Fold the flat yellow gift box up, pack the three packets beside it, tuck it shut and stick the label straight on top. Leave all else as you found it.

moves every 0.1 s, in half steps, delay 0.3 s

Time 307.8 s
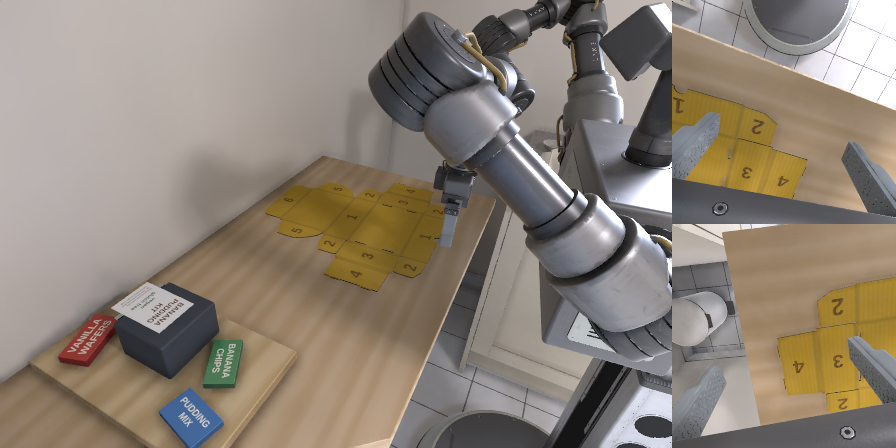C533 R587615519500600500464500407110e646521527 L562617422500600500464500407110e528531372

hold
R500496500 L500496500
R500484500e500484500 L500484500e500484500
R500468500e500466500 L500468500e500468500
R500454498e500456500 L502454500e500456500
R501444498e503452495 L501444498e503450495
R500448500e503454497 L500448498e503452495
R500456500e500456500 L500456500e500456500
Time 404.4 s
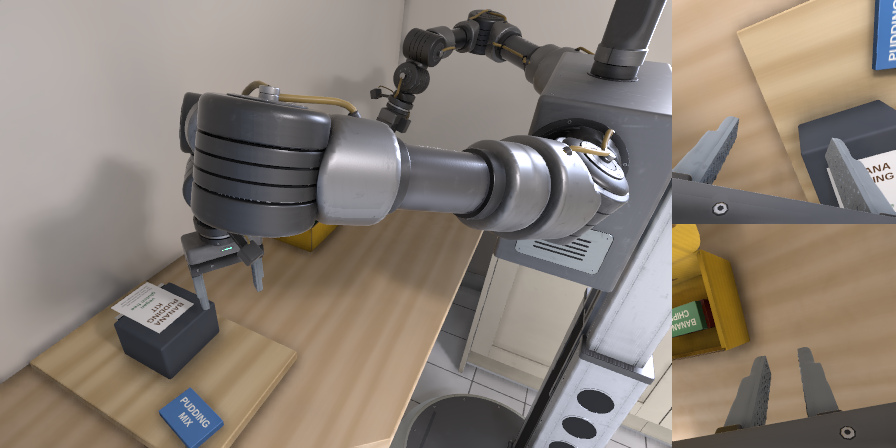C533 R533621518465593491548526584026e604547561 L461624371502600502415502448079e489538319

L486504380496470499500
L488504396494476500500
L491504424496482499500
L495502454496488501500
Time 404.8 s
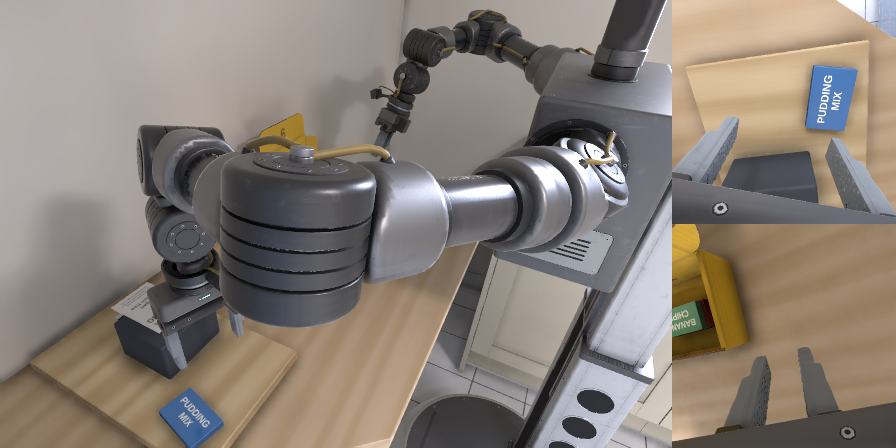C533 R533621518465593491548526584026e604547561 L458625345502600500428502431079e498543303

hold
hold
hold
L500500500
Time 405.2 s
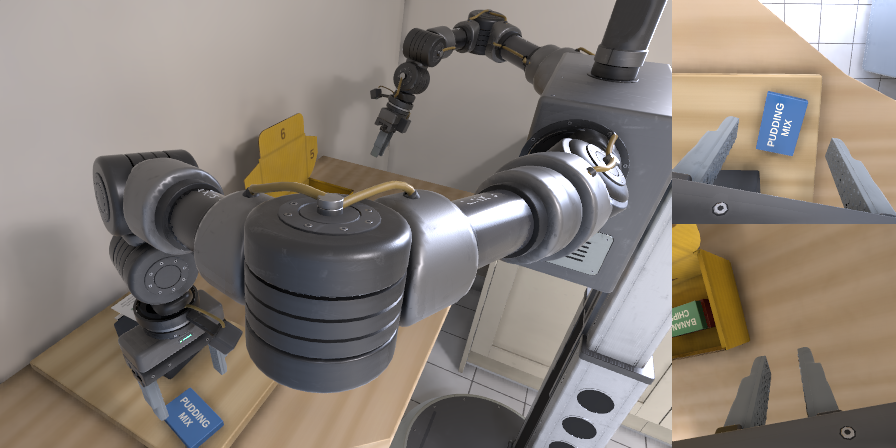C533 R533621518465593491548526584026e604547561 L457626334502600498435500424079e501546298

L496510501e497494505
L489526507502500501500
L482544517
L476562520503500503500
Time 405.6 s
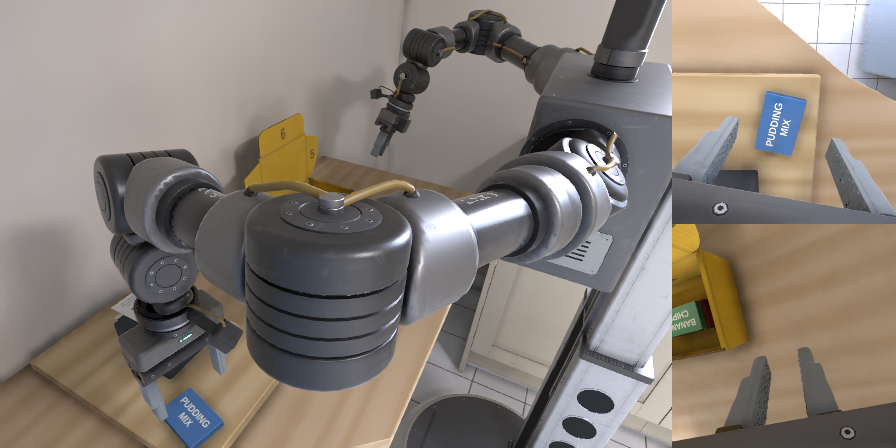C533 R533621518465593491548526584026e604547561 L457627334502600498435500424079e501545299

L478570520503502503500
L485568512
L493556506
L499544502
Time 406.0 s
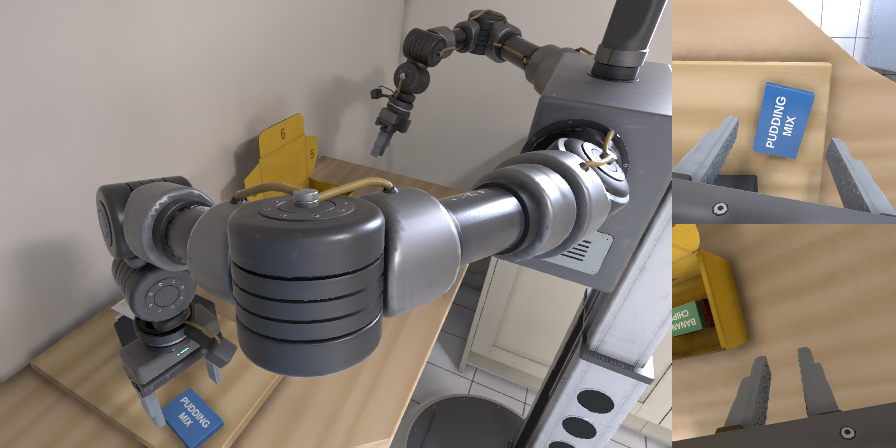C533 R533621518465593491548526584026e604547561 L453638337501600499434500424079e497548303

L502530500
L502514500
hold
hold
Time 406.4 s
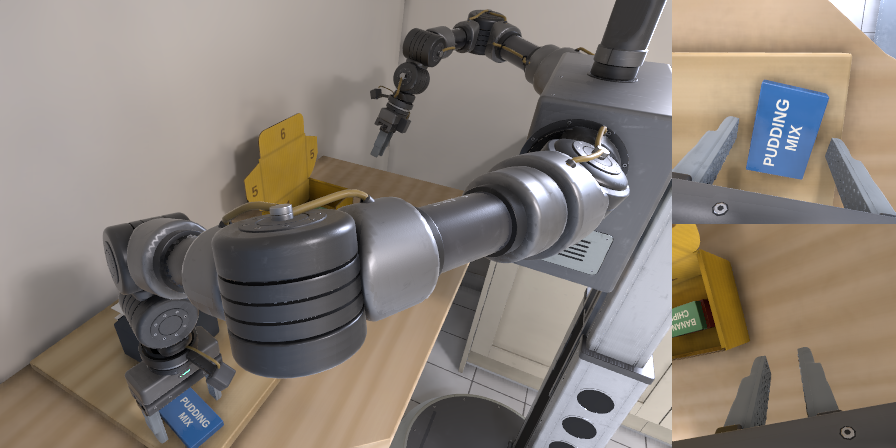C533 R533621518465593491548526584026e604547561 L452648338500600500434500425079e495552305

L500500500500500500480
hold
hold
hold
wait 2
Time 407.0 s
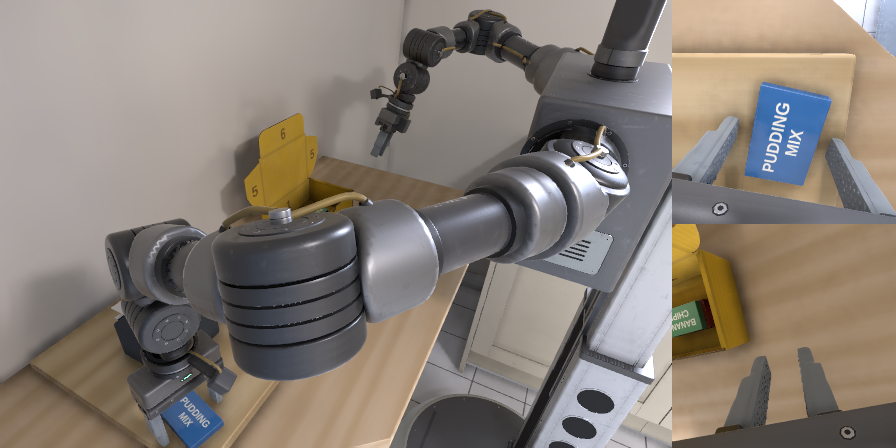C533 R533621518465593491548526584026e604547561 L452649338500600500434500425068e495553305

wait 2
L500498500500500500497
hold
L500500500500500500497
hold
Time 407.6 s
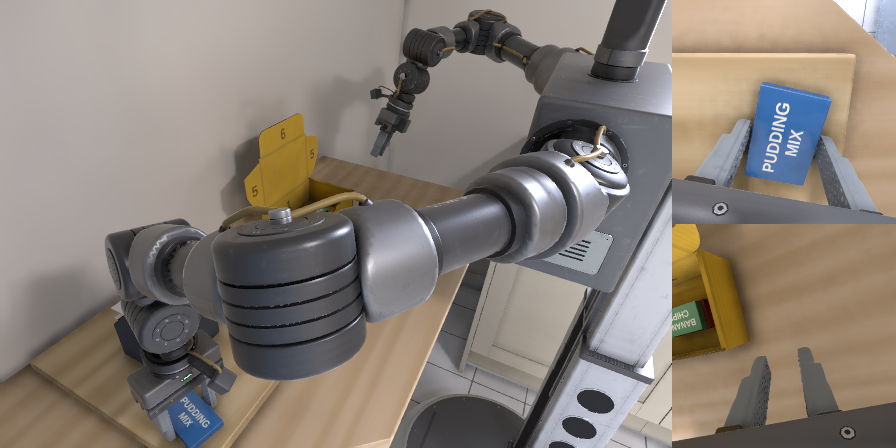C533 R533621518465593491548526584026e604547561 L452648338500600500434500425057e495553305

L502500500500500500497
hold
L500486500
L500464500
L500430502
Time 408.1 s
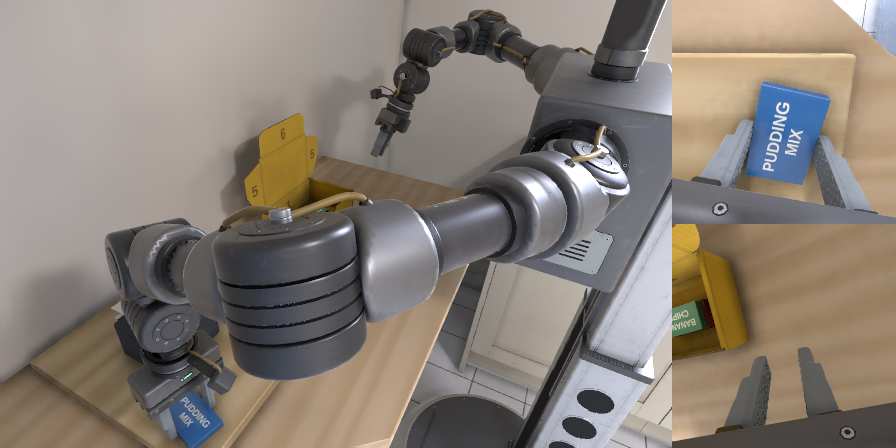C533 R533621518465593491548526584026e604547561 L452648338500600500434500425054e495553305

L500400502
L503390522500506500500
L509398553500514500500e495446522
L517428591500524500500e481444546
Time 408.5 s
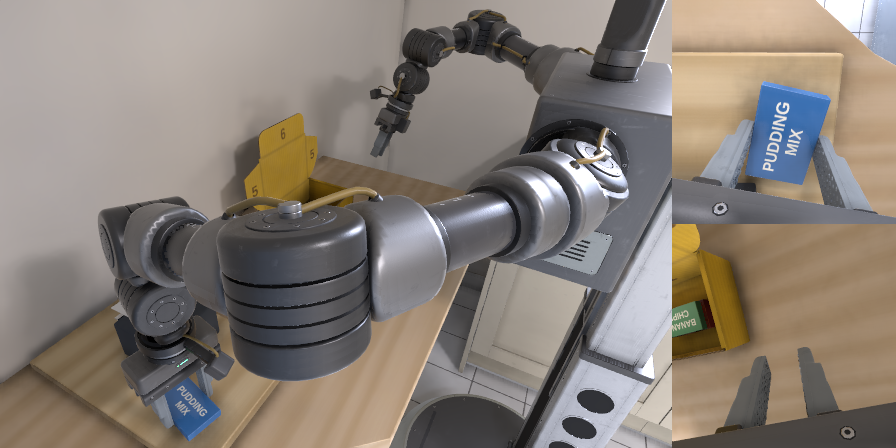C533 R533621518465593491548526584026e604547561 L452636338500600500434500425053e497548303

L520462619500532500500e468454568
L523492632500536498500e461468582
L524502636500536498500
L525504638500538500500
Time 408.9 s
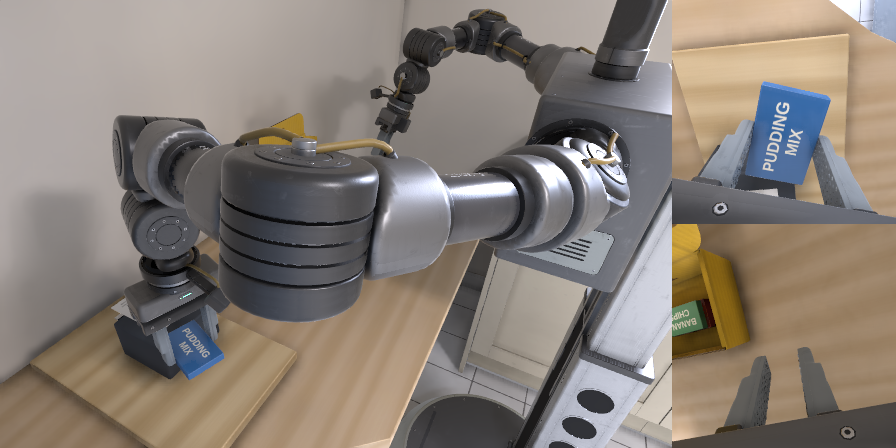C533 R533621518465593491548526584026e604547561 L454620355500600500423500436053e494538311

L526504636502538500500
L526502636502536500500
L525500638502536500500e477486615
L525502638500538500500e484486624
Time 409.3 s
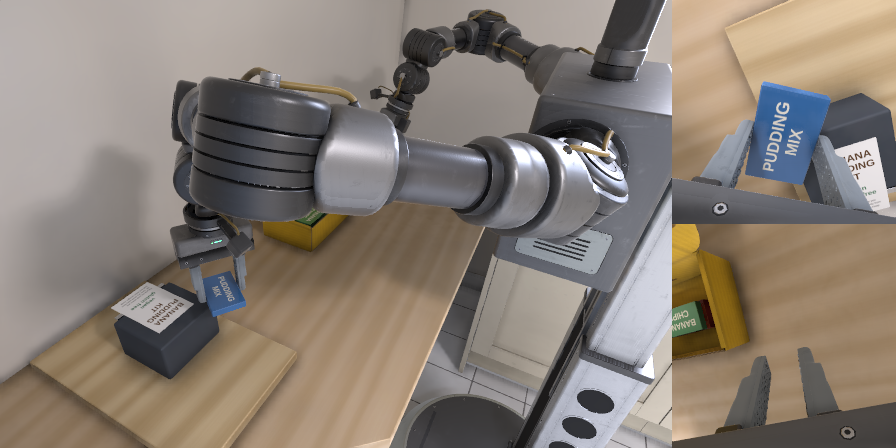C533 R533621518465593491548526584026e604547561 L460621386500600500408500461053e486534331

L524502636500538500500e492490624
L526502636500538500500e499498626
L527502633502536501500e509498624
L533504632502536500500e517500624
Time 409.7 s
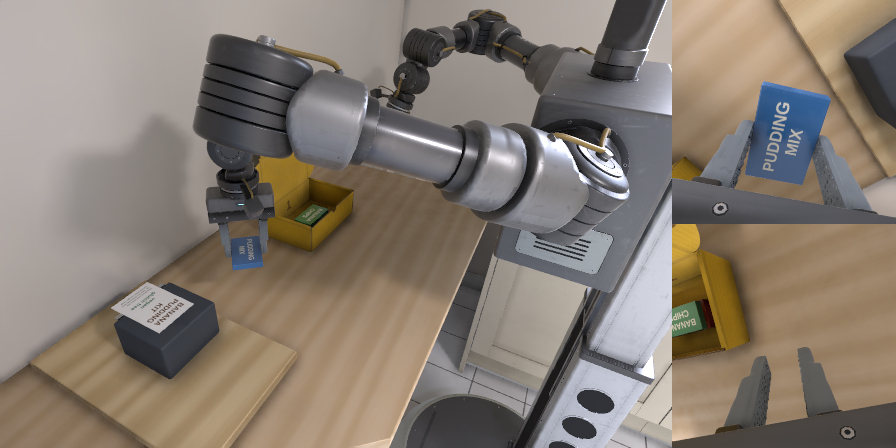C533 R533621518465593491548526584026e604547561 L464621411500600499401500484053e482532357

L540506632502536500500e525502626
L545508631500536500500
L552510625500536502500
L558512624502534501500
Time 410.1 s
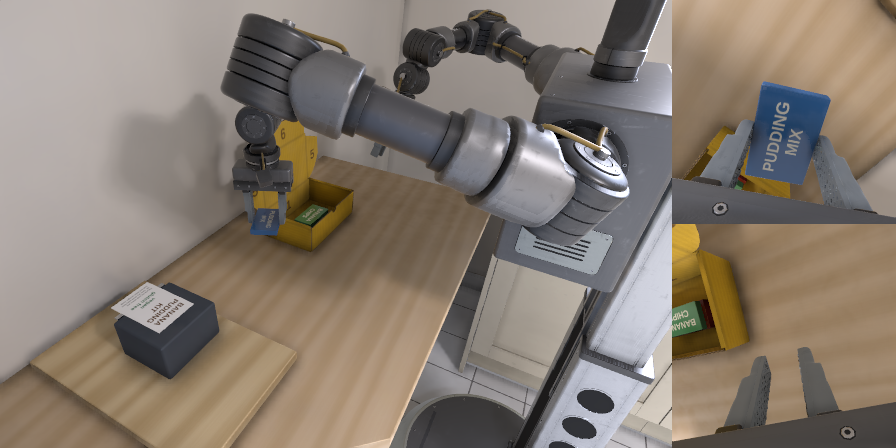C533 R533621518465593491548526584026e604547561 L471622439501600500401501510053e485532383

L562512623502534500500
L557524613500532500500
L549546597500528502500
L534568568500520502500
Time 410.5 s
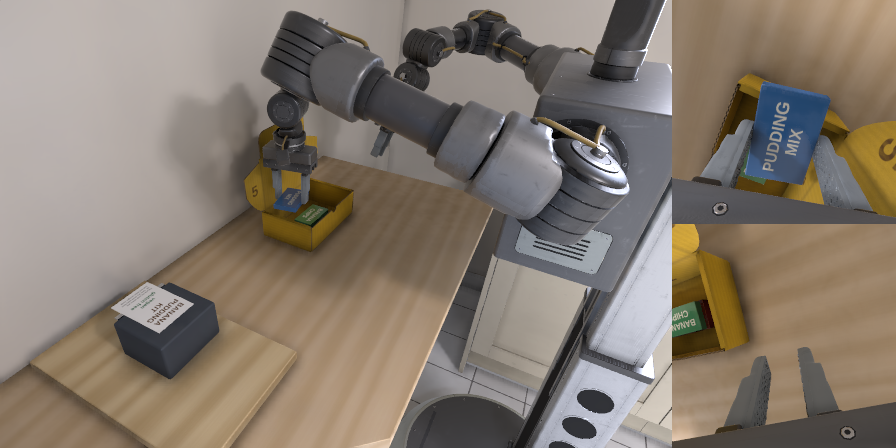C533 R533621518465593491548526584026e604547561 L484625468501600500407501538053e495535408

L516582531
L501576504502502500500
L497556497
L497530497502500500515
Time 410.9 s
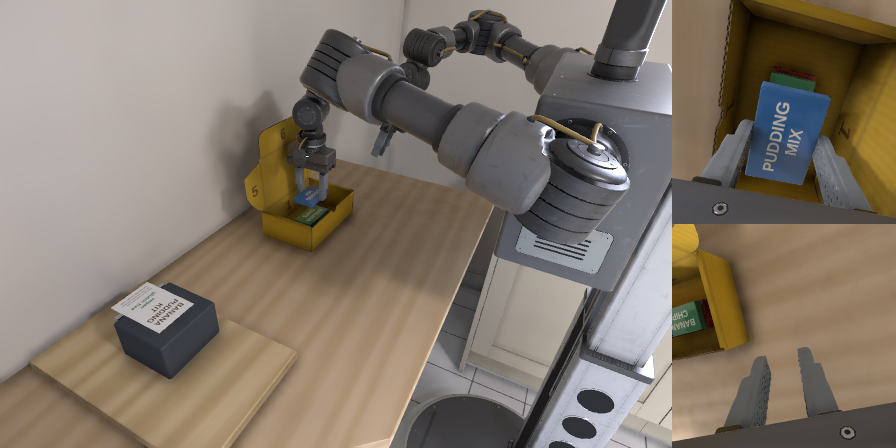C533 R533621518465593491548526584026e604547561 L490637480500600499413500549053e504546423

hold
L502502500
hold
L500488498
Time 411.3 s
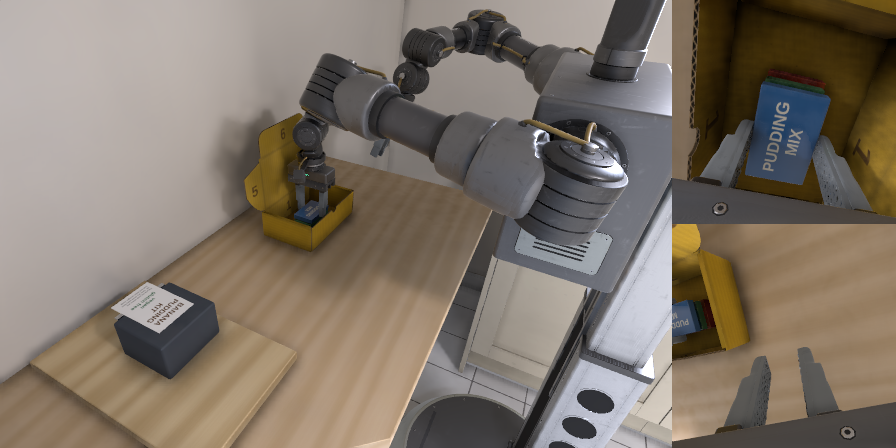C533 R533621518465593491548526584026e604547561 L490645480501600500413500549066e503552424

L498466499
L498436499
L499412494502500500500
L488408478511498493500
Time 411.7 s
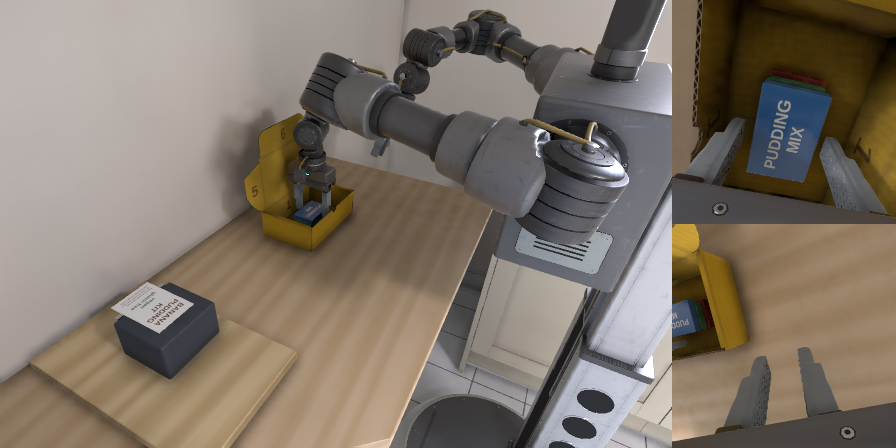C533 R533621518465593491548526584026e604547561 L490642480500600500413500549068e503550423

L472416453525498483500e429442382
R489490499504492499500 L458432430535498477500
R471474499507478496500 L450440418541498475500
R451454502513462493500 L450444416545498472500
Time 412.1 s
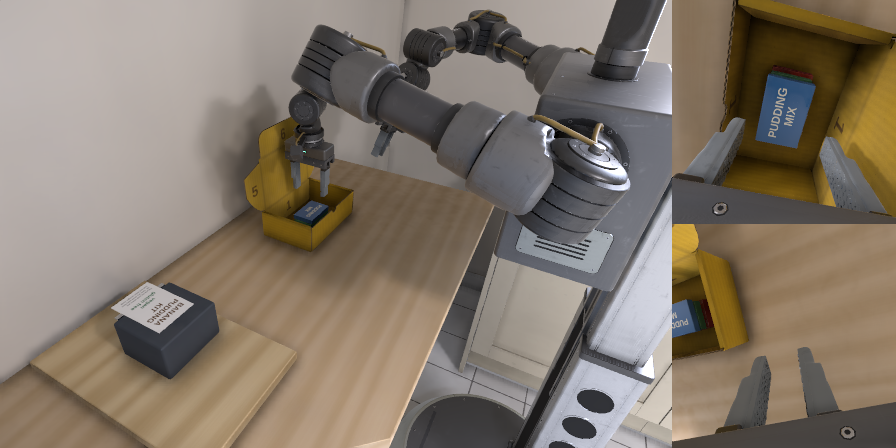C533 R533621519465593491548526584026e604547561 L487625476505600508412500548068e496538411

R434438506516448490500 L449444422547500472500
R426434510516438490500e430422443 L449444430550500469500
R425440513516430492500e431424437 L446444441557498465500
R432458515514428497500e438450443 L447446454559498463500
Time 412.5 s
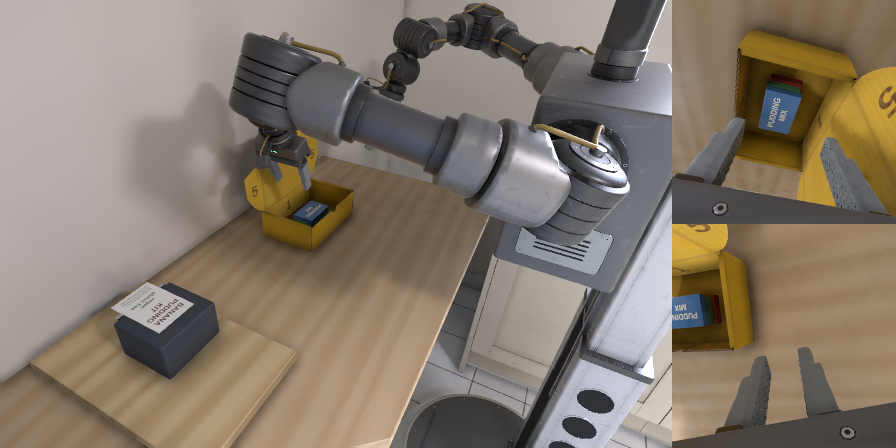C533 R524613519472595491526517595026e596540556 L477612459522590538412501547068e481539374

R440482515508428500500e445476452 L447450470559498463500
R445498518504428501500 L450456490559498464500
R449506519500428502500 L455462511559498464500
R451508519501428504500 L463470534557498465500
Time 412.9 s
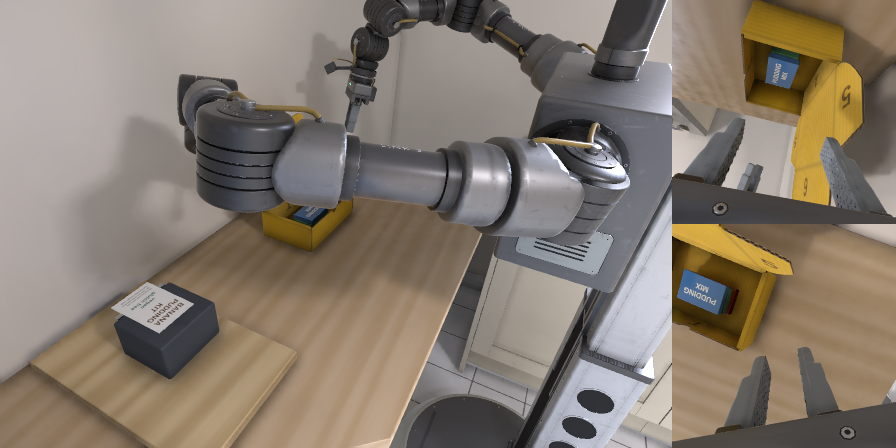C533 R510604521481597487477508597026e583529544 L466601449540559570412504548068e479552348

R451510519501428504500 L471484557554498468500
R452508516500432502500 L482496566543498473500
R458508515500440502500 L491504562530498480500
R469502510501456504500 L499504546518498489500
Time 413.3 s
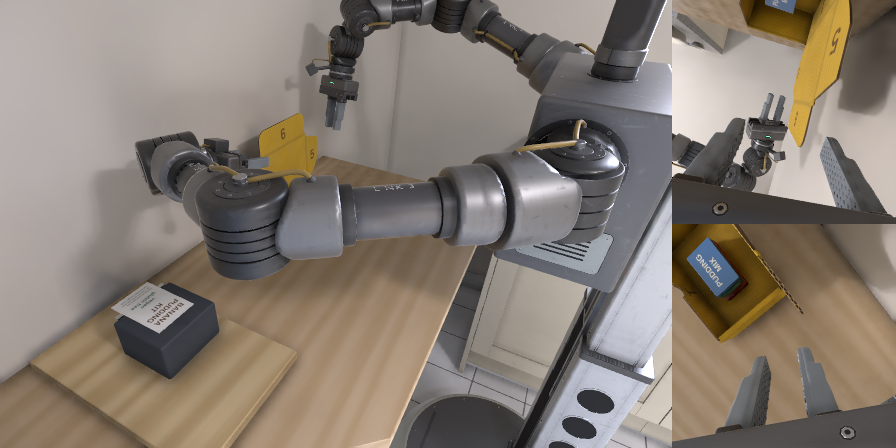C533 R499605525489597480432507573026e570528533 L458594454549517586413505548068e478571349

L502502522507498496500
hold
hold
R502500501500500500500
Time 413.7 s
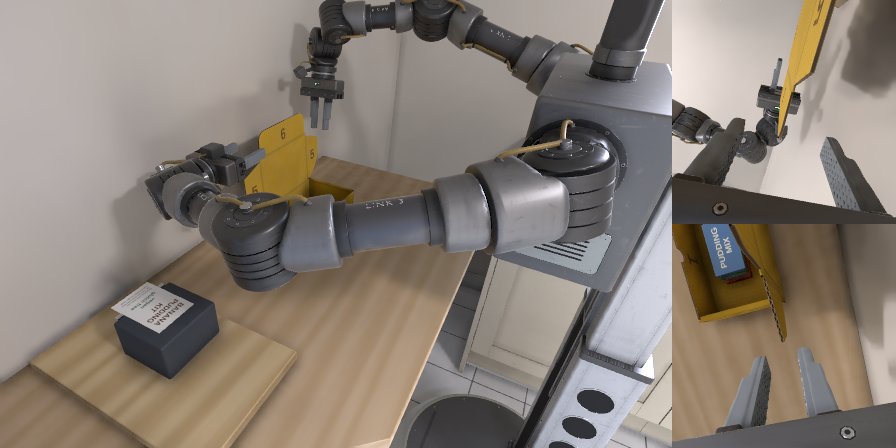C533 R492606527494597477413506548026e560531520 L456595463549500587413506548068e480581358

R498502500
L500500500
hold
hold
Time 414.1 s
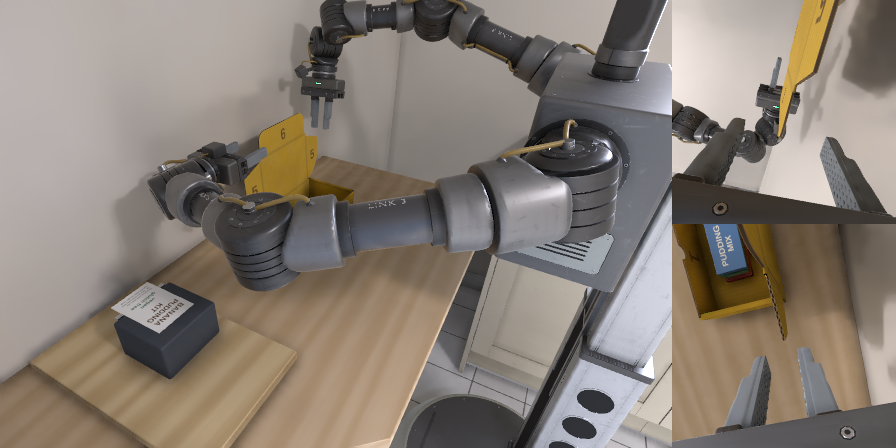C533 R493606527494597477413506548026e560531521 L457595463548500588413506548068e480581358

hold
hold
hold
hold
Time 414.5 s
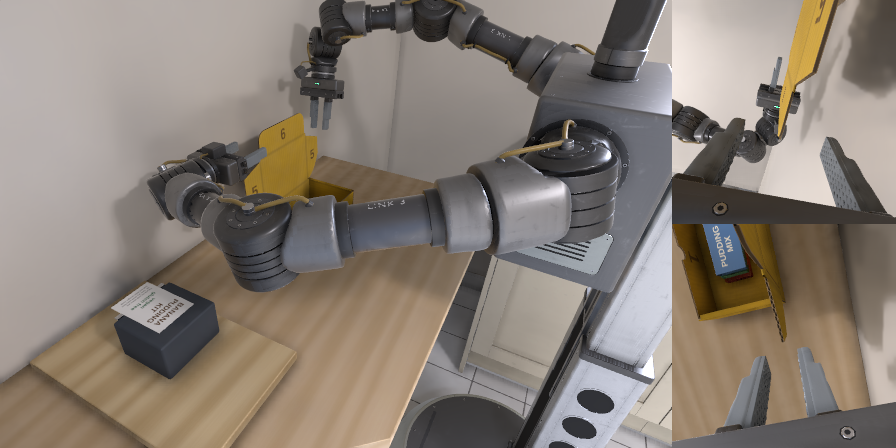C533 R493606527494597477413506548026e560531520 L457594463548500588413506548068e480581358

hold
R494516485 L514498521500500500460
R486532470500500500497 L525498543500500500460
R481538466 L530500552500500500460
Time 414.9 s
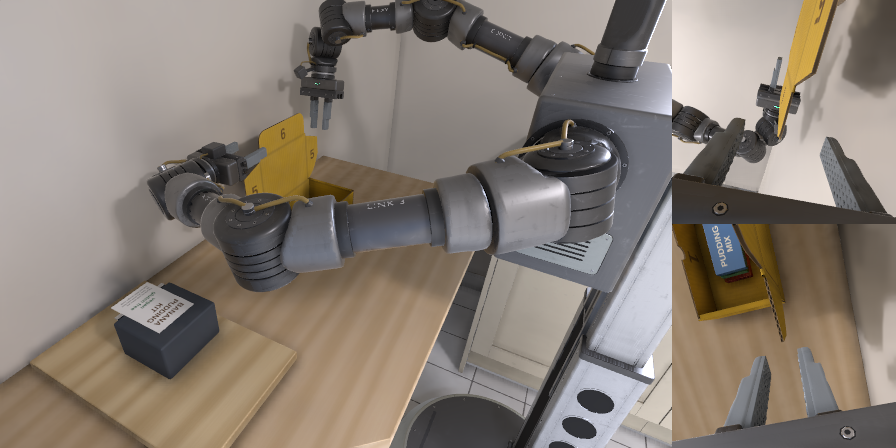C533 R493606527494597477413506548026e560531520 L457595463548500588413506548068e480581358

R482532471 L524502547500498500460
R491520482 L515500527500498500460
L506498509500500500470
hold
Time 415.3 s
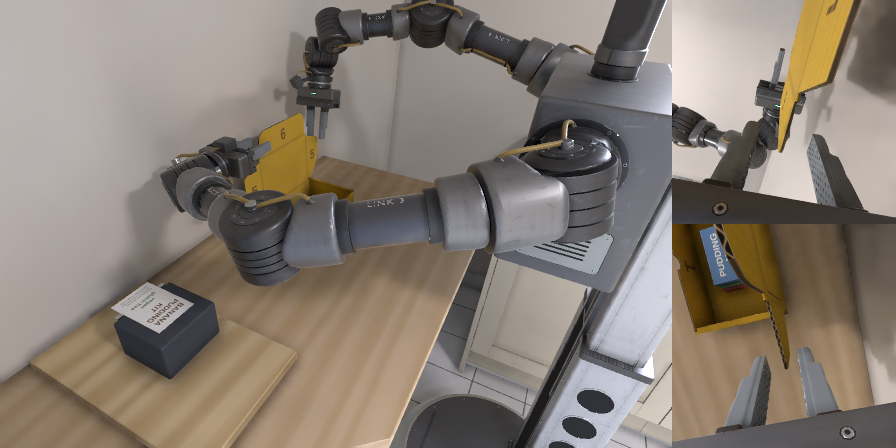C533 R490613521494597477413506548026e557535518 L462595473548500588412506548030e480583363

R502498500500500500477
hold
hold
R500500500
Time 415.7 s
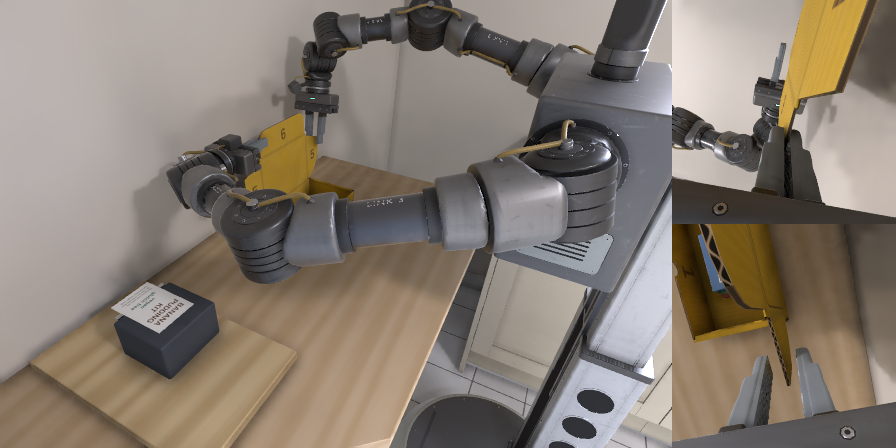C533 R489614520494597477413506548009e557536518 L463594474548500588412506548002e480583364

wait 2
L502500500503500503500
L507500496512500522500
L515502492523500544500
L522506488538500569500
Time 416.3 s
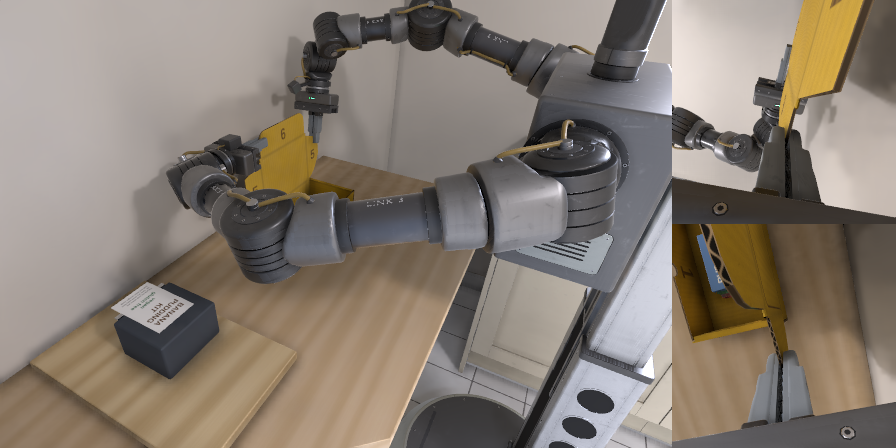C533 R489614520494597477413506548002e557536518 L463594474548500588412506548002e480583364

L527512485549500589500
L526518487554500598500e499490471
L524524488555500602500e497490480
R500502498500500498500 L518530491555500602500e498490490
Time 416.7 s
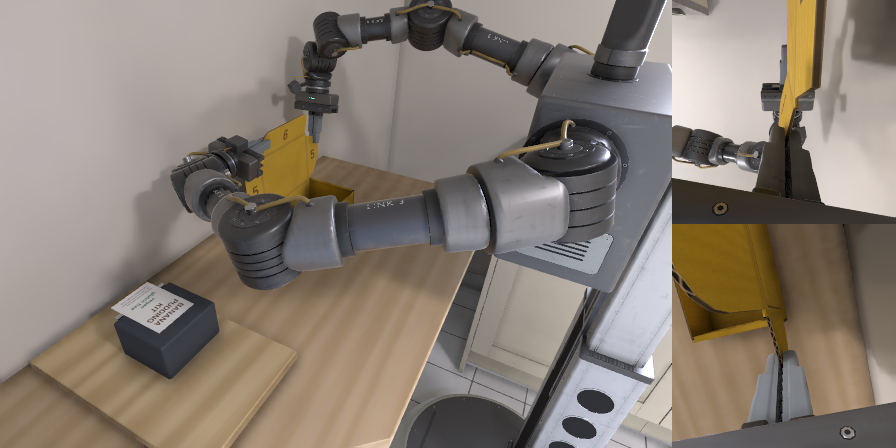C533 R489613520494597478413505548002e557536519 L466595472548500588418466545002e480583358

L513532493554500600500e499492494
R501502498 L507532496551500594500e499494502
L502528500543500582500e499498513
L500516502
